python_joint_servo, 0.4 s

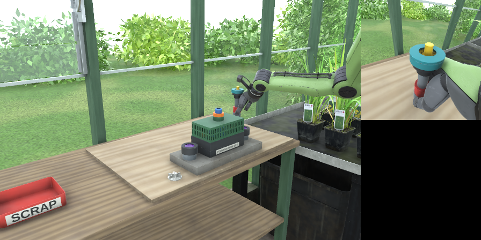R joints 6 36 85 -62 95, 529 -487 108, 45 7 -89, 17 -99 1, 25, tips 15 26 124, 24 65 125, 5 68 125, -10 43 56. Torso joints 840. Base. Camera 219 758 486, 40 -86 -31, -91 -42 -2
arm.servo_j([0.102, 0.621, 1.476, -1.076, 1.661])
arm.gripper.move(0.025)
arm.move_thumb(0.015, 0.026, 0.124)
arm.move_index(0.024, 0.065, 0.125)
arm.move_middle(0.005, 0.068, 0.125)
arm.move_ring(-0.010, 0.043, 0.056)
torso.move(0.840)
base.move(0.000, 0.000, 0.000)

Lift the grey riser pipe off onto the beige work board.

arm.servo_j([0.223, 0.625, 1.040, -0.773, 1.631])
arm.gripper.move(0.011)
arm.move_thumb(0.018, 0.055, 0.114)
arm.move_index(0.022, 0.052, 0.121)
arm.move_middle(0.005, 0.054, 0.119)
arm.move_ring(-0.010, 0.042, 0.056)
